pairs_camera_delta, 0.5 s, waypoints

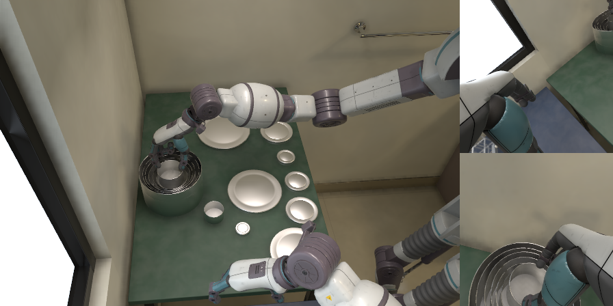R -194 36 1346, -3 83 55, -100 -7 6, 36, tips 22 20 153, 21 97 154, 8 55 79. L 43 329 968, -1 68 73, 100 8 -6, 119, tips 21 14 152, 30 -130 154, 5 -130 155. Base. Camera 1141, 0 -69 -72

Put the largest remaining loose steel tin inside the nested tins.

R: position x=+0 y=+25 z=+26 rotation rx=+0.1 ry=-0.2 rz=+0.2 grip=-15 thumb thumb_x=+1 thumb_y=+24 thumb_z=-5 index index_x=+3 index_y=-24 index_z=-5 middle middle_x=+0 middle_y=+0 middle_z=+1 | L: position x=+0 y=+0 z=+0 thumb thumb_x=+0 thumb_y=+0 thumb_z=+0 index index_x=+0 index_y=+0 index_z=+0 middle middle_x=+0 middle_y=+0 middle_z=+0 | base forward=+0 left=+0 turn_left=+0.0
